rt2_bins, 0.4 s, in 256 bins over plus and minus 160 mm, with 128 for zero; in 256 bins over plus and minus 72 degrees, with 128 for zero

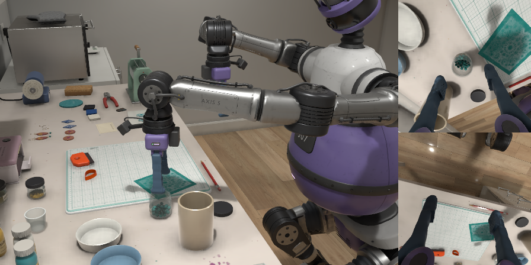R 444 -24 156, 0 0 -100, 0 100 0, 100. L 666 237 94, 0 0 -100, -33 -94 0, 74. Camera 816 1084 570, -25 -88 -39, -96 28 0

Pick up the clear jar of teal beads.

0 128 128 128 128 128 128 0 131 128 126 128 128 128 66
